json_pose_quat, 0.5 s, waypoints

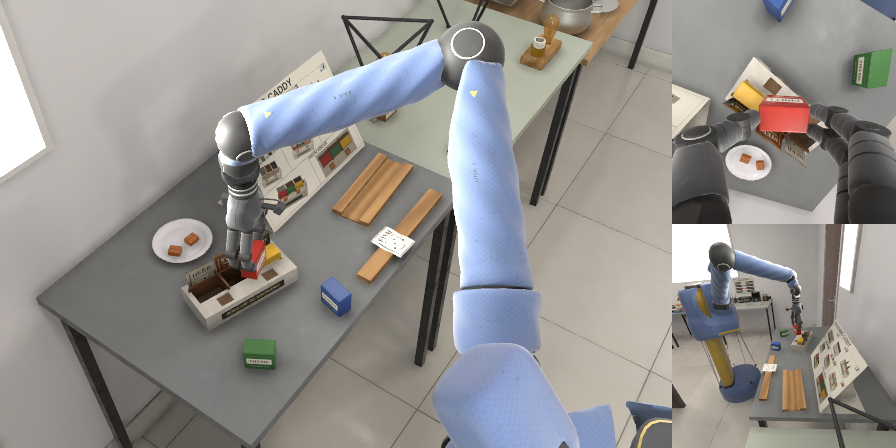R 589 -627 160, -1 -1 -100, 8 100 -1, 62, tips 0 -42 176, 15 42 178, -15 42 178. Base. Camera 217 376 1333, 12 -68 -72, -98 -18 0
{"arm": {"position": [0.589, -0.627, 0.160], "rotation": [0.003, -0.040, -0.999, 0.007], "gripper": 0.062, "thumb": [0.000, -0.042, 0.176], "index": [0.015, 0.042, 0.178], "middle": [-0.015, 0.042, 0.178]}, "base": [0.000, 0.000, 0.000]}

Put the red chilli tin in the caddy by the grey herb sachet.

{"arm": {"position": [0.678, -0.579, 0.133], "rotation": [0.001, -0.344, -0.939, 0.002], "gripper": 0.047, "thumb": [0.000, -0.028, 0.173], "index": [0.015, 0.030, 0.176], "middle": [-0.015, 0.030, 0.176]}}
